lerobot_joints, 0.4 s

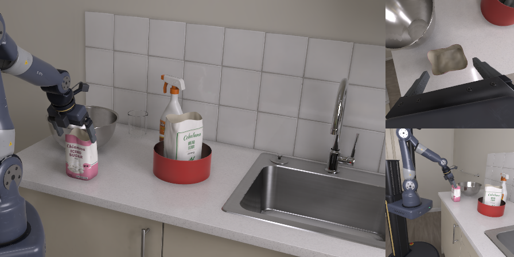R joints -44 2 116 0 34 -1, 324 257 151, 33 32 -89, 70 -71 0, 110. Torso joints 527. Camera -10 -1306 762, 40 85 -34, 91 -41 6
{"j1.pos": -44.0, "j2.pos": 2.3, "j3.pos": 116.3, "j4.pos": 0.4, "j5.pos": 34.1, "j6.pos": -0.9, "grip.pos": 100, "t1.pos": 526.6}

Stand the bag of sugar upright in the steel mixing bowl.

{"j1.pos": -44.1, "j2.pos": 8.5, "j3.pos": 116.6, "j4.pos": 0.4, "j5.pos": 27.4, "j6.pos": -0.8, "grip.pos": 100, "t1.pos": 526.6}
